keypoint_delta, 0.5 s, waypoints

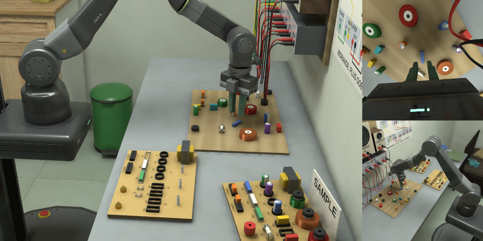R 182 671 1377, -1 100 0, 75 0 -67, 24. Base. Camera 735, 0 46 89, 100 -1 0

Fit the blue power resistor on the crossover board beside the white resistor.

R503539503500500501500500501 B500500500
